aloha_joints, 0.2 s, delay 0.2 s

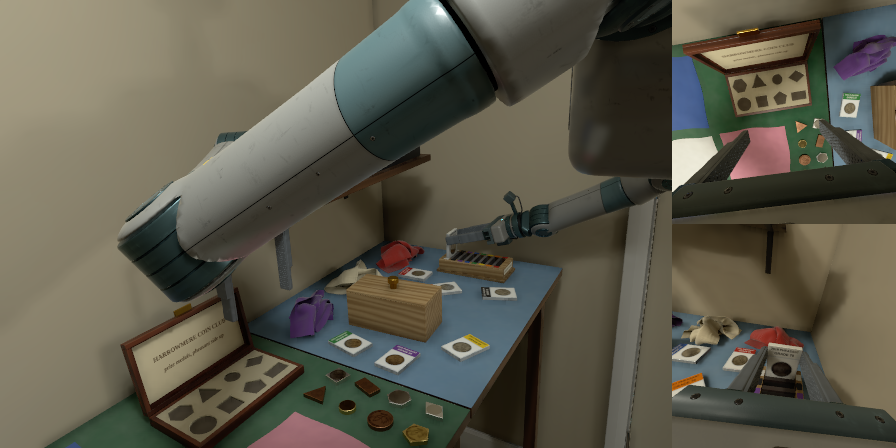R joints -10 46 -7 68 3 17 43, 571 -628 98, 95 1 -31, 1 -100 0, 59. L joints 55 24 -65 91 58 -98 57, 614 122 217, 0 0 -100, 0 -100 0, 128. Torso joints 931. Base. Camera 8 659 589, 59 -75 -30, -80 -60 -8
[0.954, 0.427, -1.127, 1.595, 1.013, -1.717, 0.999, 1.00, -0.169, 0.796, -0.121, 1.189, 0.054, 0.293, 0.742, 0.46, 0.931, 0.000, 0.000, 0.000]

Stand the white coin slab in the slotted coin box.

[0.954, 0.427, -1.127, 1.595, 1.013, -1.717, 0.999, 1.00, -0.152, 0.784, -0.132, 1.152, 0.050, 0.317, 0.738, 0.42, 0.931, 0.000, 0.000, 0.000]
